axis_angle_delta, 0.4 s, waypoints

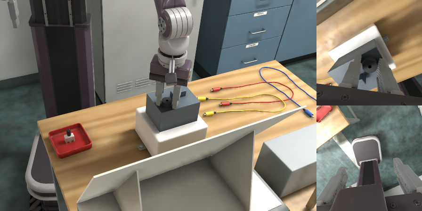R 349 -86 291, -1 0 -100, 0 -100 0, 94. L 548 374 179, 0 0 -100, -31 -95 0, 32. Camera 1278 253 777, -76 10 -64, 8 99 7

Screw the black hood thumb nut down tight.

right position: 0.0 0.0 0.0
left position: -0.1 -0.1 0.0; rotation: 0.00 -0.01 1.00 11.1; gripper: 0.0
